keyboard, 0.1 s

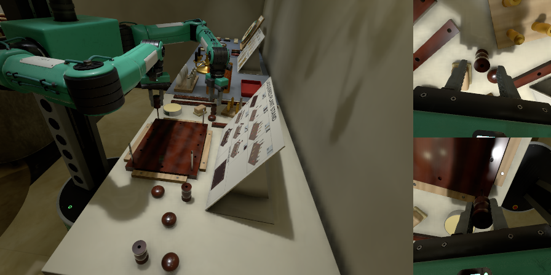R -187 403 796, 0 100 -1, -94 -1 -34, 27. L 63 441 924, 0 100 0, 62 0 -78, 51. Base. Camera 514, 3 58 81, 100 -5 0

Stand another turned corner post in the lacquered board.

R> f6 x27 L> f5
